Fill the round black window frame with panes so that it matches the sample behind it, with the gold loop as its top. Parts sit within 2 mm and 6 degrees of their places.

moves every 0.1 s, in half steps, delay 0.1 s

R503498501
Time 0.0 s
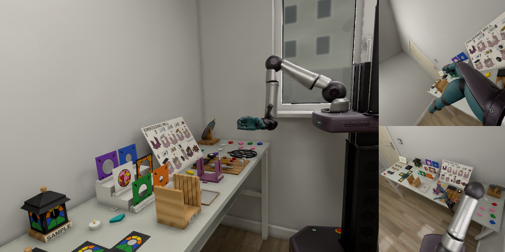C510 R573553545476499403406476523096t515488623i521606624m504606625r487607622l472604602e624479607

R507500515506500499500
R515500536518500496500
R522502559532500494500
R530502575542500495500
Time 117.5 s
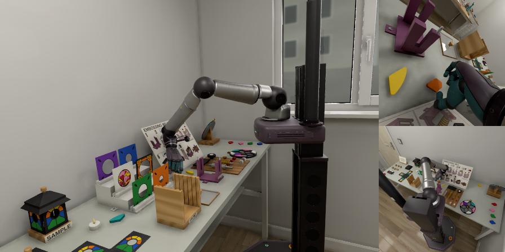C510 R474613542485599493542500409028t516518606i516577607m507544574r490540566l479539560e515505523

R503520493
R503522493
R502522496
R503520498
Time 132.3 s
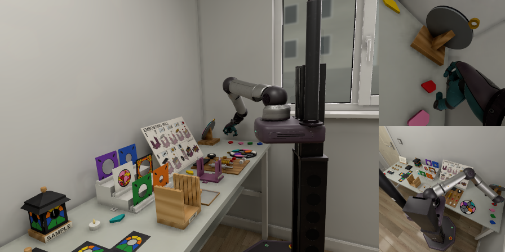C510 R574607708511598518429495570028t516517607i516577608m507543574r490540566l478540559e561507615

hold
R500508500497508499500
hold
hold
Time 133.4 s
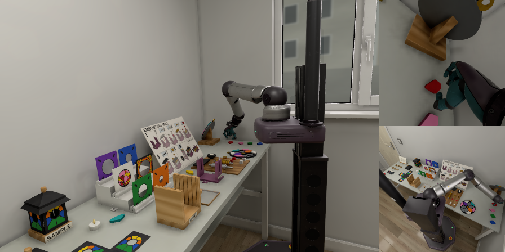C510 R573613709514598511439500579028t516517607i516577608m507543574r490540566l478540559e560512616

R500538493
R501530495
R502520496
hold
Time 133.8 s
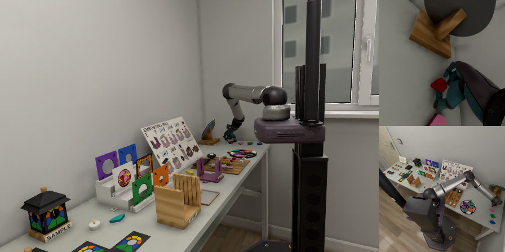C510 R573619708513599510439500579028t516517607i516577608m507543574r490540566l478540559e561515616

hold
R502500499
Rt501506500i501495500
hold
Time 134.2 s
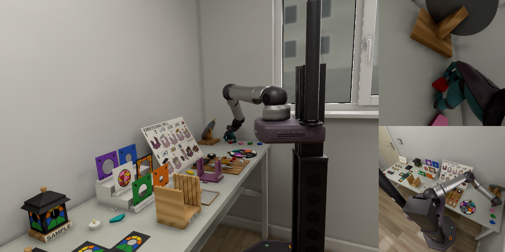C510 R574620708513599510439500579028t516517607i516577608m507543574r490540566l478540559e561516617

Ri501495500
Ri500495500
Ri500495500
Rt499497499i500499499
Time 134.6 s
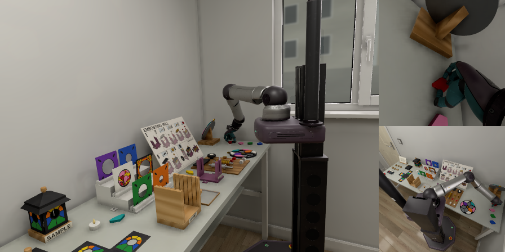C510 R574620708513599510439500579020t517522607i517570608m507543574r490540566l478540559e561516617

Rt500501499i501498499m500500499r500500499l501500499
Rt500504498i501496498m500500497r500500497l501500497
Rt501505499i501495499
Rt500503499m500500497r500500497l500500498
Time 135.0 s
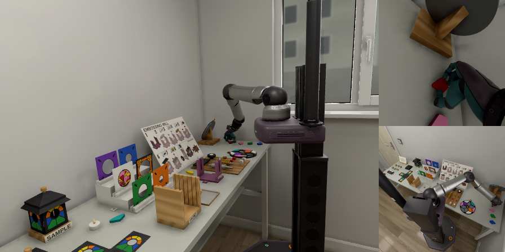C510 R574620708513599510439500579019t517522606i517569607m507543572r490540564l479540557e561516617

Rt500504499i501494498m500500497r500500497l500500498
Rm500500497l500500498
Rt500505498i501493497m500500497r500500497l501501498
hold
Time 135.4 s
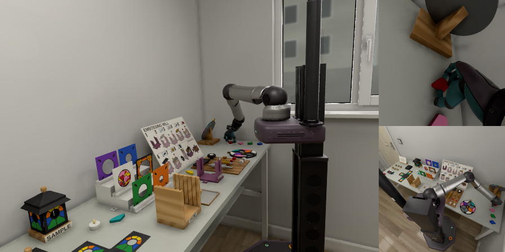C510 R574620708513599510439500579019t517523607i518569608m507543568r490540560l479540554e561516617

Rm500500497r500501497l500501498
R501496497
R502482496
R502462496500502500500m500501498r500501498l500501498
R502438492505512501500
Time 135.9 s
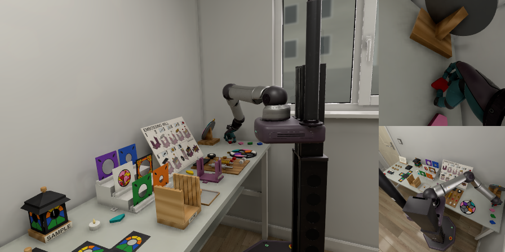C510 R574619708513599510439500579019t517523607i517569608m507543565r490541558l478541552e561516617

R502424487510524501500
R499416479515534502500m500501499r500502499
R499418468518542503500
R498434450520546502500e428440436
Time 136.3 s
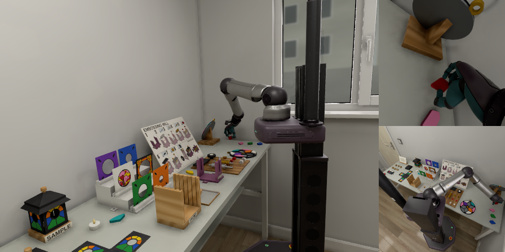C510 R574608706514598514449495586019t517523607i517569608m507545563r490543556l478542551e557507613

R500454432520548502500e411464423
R501476417519548505500e396498414
R501488410519548505500
R502494407520548506500
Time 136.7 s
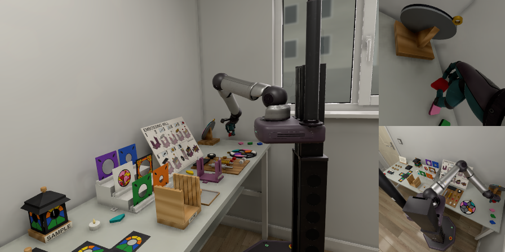C510 R573601697516597520472485595020t517523607i517569608m507545563r490543556l478542551e545500603

R502496407521548508500
R502496407522548510500
R502496407523548511500
R500496408519548512500
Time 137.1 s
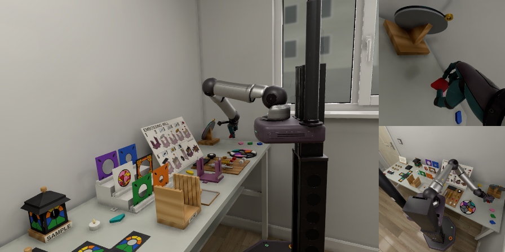C510 R573601683518595526497474597020t517523607i517569608m507545563r490543556l478542551e529506587

R500496408513548511500
R500496411509548511500
R500498411505548511500
R500500411497548511500
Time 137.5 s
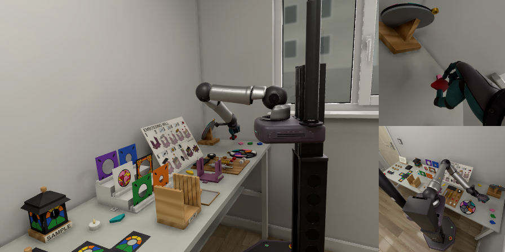C510 R573601670519594529523467592020t517523607i517569608m507545563r490543556l478542551e519512571

R500500411491548508500
R498498412485548507500
R499498414482548504500
R499498414479548504500
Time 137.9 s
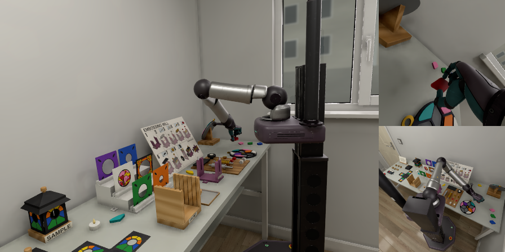C510 R573601656521596520547472584020t517523607i517569608m507545563r490543556l478542551e516508560

R499500414478548502500e514438489
R498506417475548501500e515446498
R499514421474548500500e513460506
R500534434475548497500e509490527
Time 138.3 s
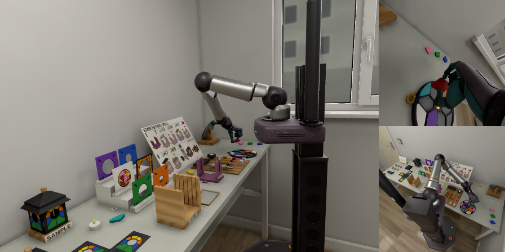C510 R573601642522597504567482572020t517523607i517569608m507545563r490543556l478542551e517499557

R500552451474548495500e509516549
R501566471473546493500
R501564486473542493500
R501548495478528495500
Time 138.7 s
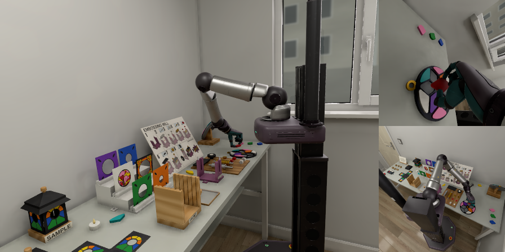C510 R572609634523596485583489555020t517523607i517569608m507545563r490543556l478542551e519499563

hold
R502510499495506499500
hold
hold
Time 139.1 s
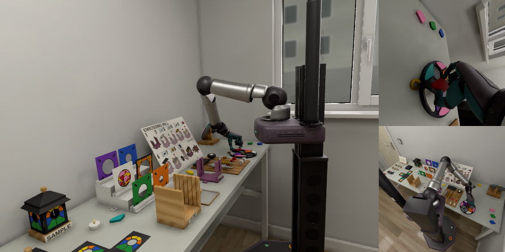C510 R572613633523594475587491548020t517523607i517569608m507545563r490543556l478542551e520504570

hold
hold
hold
hold
R503500501
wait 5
R502500503505500509500
R503502505509500515500
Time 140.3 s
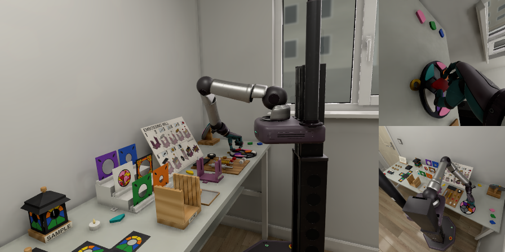C510 R572614634523594475587491548020t517523607i517569608m507545563r490543556l478542551e520504571

R503506505508500516500
R504514502
R501516502
R500518500
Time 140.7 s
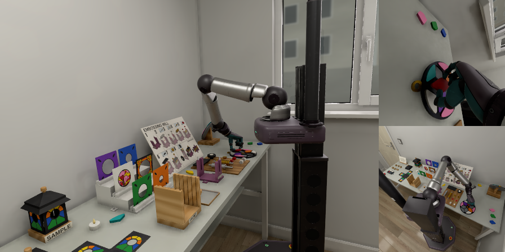C510 R572615635516596479588495548020t517523607i517569608m507545563r490543556l478542551e521502572

R497512502
R495508503
R493504504501500502500t499504498
R493502504503500505500
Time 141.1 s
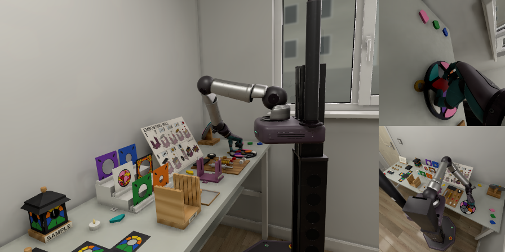C510 R572617635516596479588496548020t517523607i517569608m507545563r490543556l478542551e521503573

R498502504504500514500
R501504502503500524500
R504504500502500527500
R504504500504500526500
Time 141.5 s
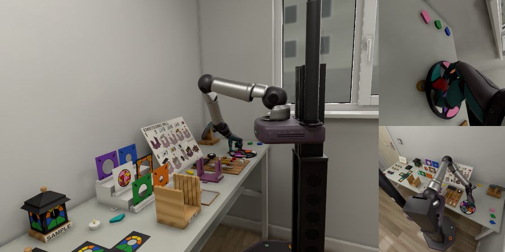C510 R571618636509598480588502548020t516523607i517569608m507545563r490543556l478542551e523501574

R504502500
R503500501502500511500t500503499i501494498
R503500501500500504500t500501500i500498500
Rt500499500i500501500
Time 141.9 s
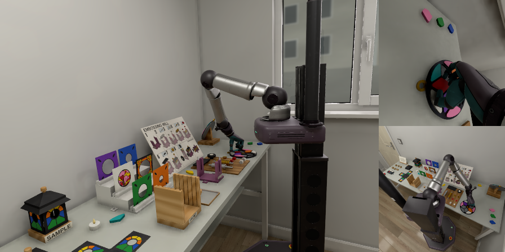C510 R571618636500598482587509548020t516522607i517569608m507545563r490543556l478542551e526496578

R502500499t500496500i500504500
Rt499494500i499506500
Ri499506500m500499505r500498504l500498504
Ri499505500m500499506l500499503
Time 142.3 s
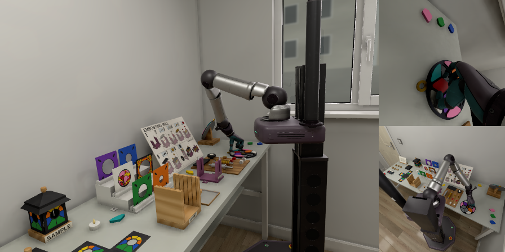C510 R571618636500598482587509548027t516518607i517574608m507545563r490543556l478542551e527495579

Rt500500499i499502500m500500506r500498507l501498506
Ri500501500m500500506r500500504l500500503
Rm500499505r500500504l500500503
Rl500500502
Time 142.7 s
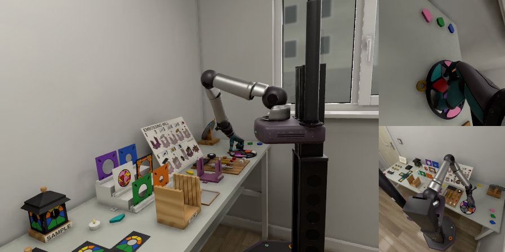C510 R571618636500598482587509548028t516517607i516577608m507544571r490541563l478540556e527495579

Rr500500502
Rr500500502
Rm500500501l501500501
Rr500499501
Rl500499501
Rl500499501
hold
hold
R501498497
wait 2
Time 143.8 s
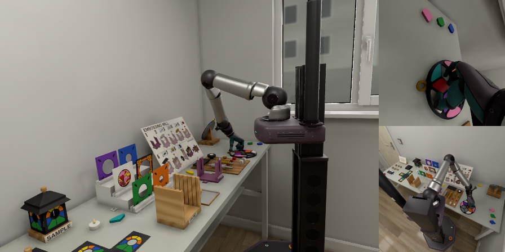C510 R571618636500598482587509548028t516517606i516577608m507543574r490540566l479539560e527495579

hold
R502500499
hold
R502490499
R502472499
R503448501504494500500
R505426504511484503500
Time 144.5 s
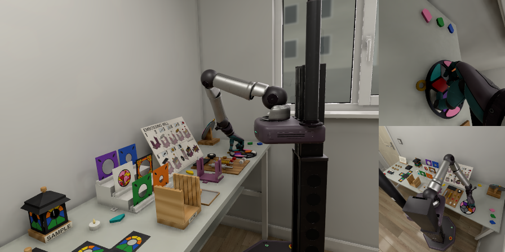C510 R571617635500598482587509548028t516517606i516577608m507543574r490540566l479539560e527494578

R514418515520472502500
R525422529523462500500
R536440548527456498500
R546462563527454495500
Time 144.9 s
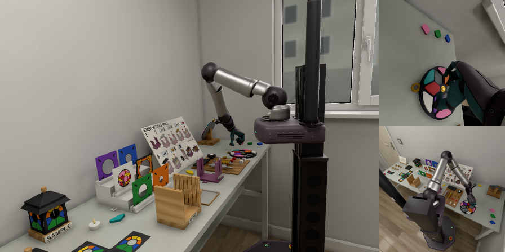C510 R572606638501599489581506558028t516517606i516577608m507543574r490540566l479539560e528486572

R552482574526454493500
R554494577527456491500
R556498580526456489500
R556498580524456485500
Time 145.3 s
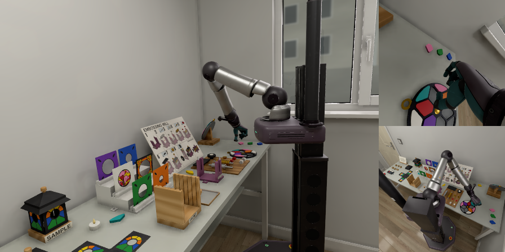C510 R579602649505600503565495576028t516517606i516577608m507543574r490540566l479539560e529486575

R556498580518456484500
R557500582513456483500
R556500583504454484500
R557500585494454483500e566504589
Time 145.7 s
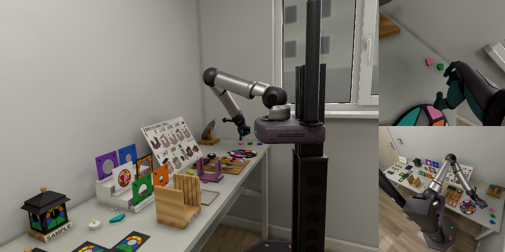C510 R588601662510598516545482587028t516517606i516577608m507543574r490540566l479539560e530493583

R557500585488454484500e592482596
R558500587482456485500e613468597
R559498586481456488500
R558498587480454491500
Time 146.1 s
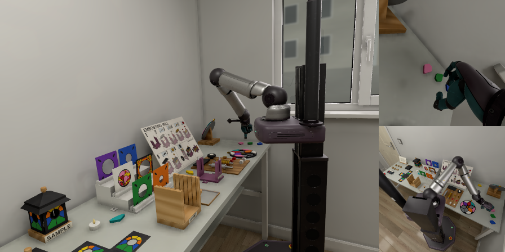C510 R596602675515598514521483596028t516517606i516577608m507543574r490540566l479539560e542492597

R556508580483454492500
R550528570485452495500
R540548553486454497500
R527560533486456499500
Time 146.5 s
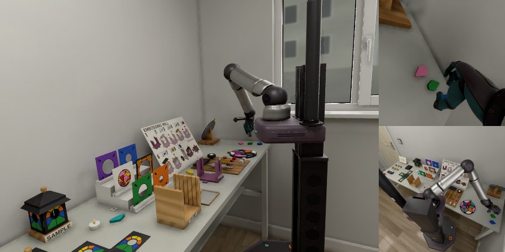C510 R604604687518598508497493600028t516517606i516577608m507543574r490540566l479539560e565487611

R515552517488464500500
R506534506
hold
hold
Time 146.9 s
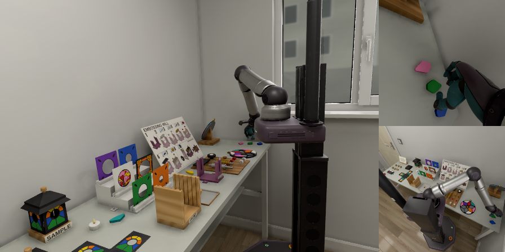C510 R608612692517598504477500597028t516517606i516577608m507543574r490540566l479539560e581491618

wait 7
R499498498
hold
hold
R499512494500498500500
R498526492500496500500
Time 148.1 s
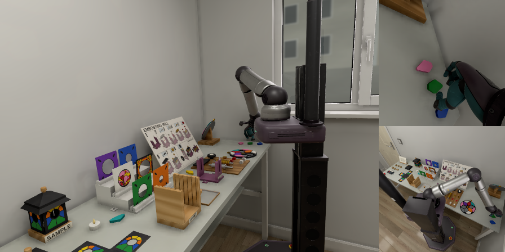C510 R608613692517599504475500597028t516517606i516577608m507543574r490540566l479539560e581491618

R499538491
R499538494
R501530497
R501520497
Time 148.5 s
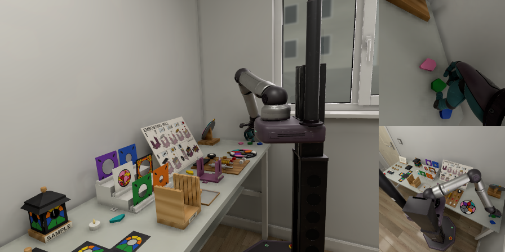C510 R607617691517599504473500596028t516517606i516577608m507543574r490540566l479539560e580495619

hold
R501504497
hold
Rt501505500i500495500
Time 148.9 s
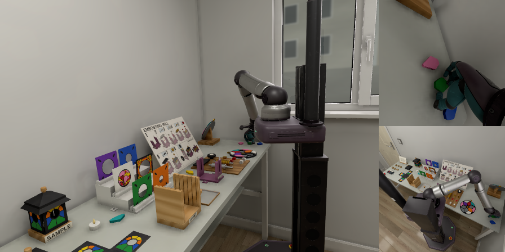C510 R607620691517598504473500596028t516517606i516577608m507543574r490540566l479539560e580497620

hold
Ri501495500
Ri501495500
Rt500501500i500495500
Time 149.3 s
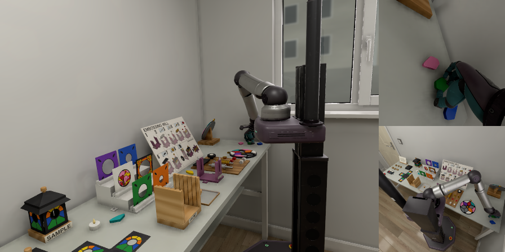C510 R607620691517599504473500596021t517522606i517572608m507543574r490540566l479539560e580498620

Rt500501500i500495500
Rt500499499i500499499
Rt500502499i500498498m500500498r500501498l500501498
Rm500500497r500500497l501500497
